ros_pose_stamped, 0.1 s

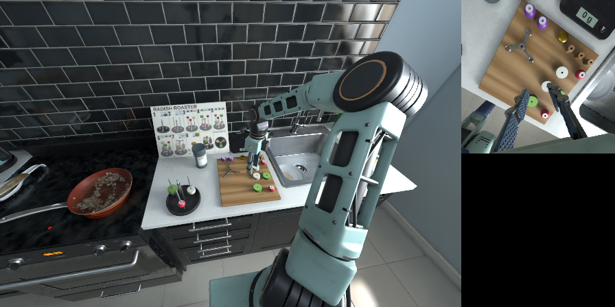R 515 -59 108, 0 1 -100, 74 -68 -1, 48. Base. Camera 3 123 669, 74 -11 -67, -14 -99 0
pose: {position: {x: 0.5152, y: -0.0588, z: 0.1077}, orientation: {x: -0.915, y: -0.403, z: -0.003, w: 0.004}}
gripper: {position: 0.0476}
base: {forward: 0.0000, left: 0.0000, turn_left: 0.000}

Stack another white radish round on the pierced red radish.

pose: {position: {x: 0.5191, y: -0.0876, z: 0.0867}, orientation: {x: -0.922, y: -0.387, z: -0.003, w: 0.002}}
base: {forward: -0.0001, left: -0.0001, turn_left: 0.000}
